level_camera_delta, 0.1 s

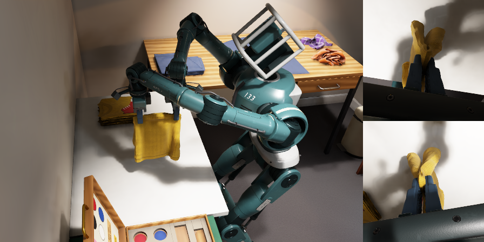R 7 816 1047, 0 100 -1, 19 -1 -98, 7. L -133 816 1020, 1 100 -1, -17 2 98, 7. Base. Camera 1100, 2 63 78, 100 -4 0

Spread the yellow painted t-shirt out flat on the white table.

R500500500500500500498 L500500500500500500498 B500499499
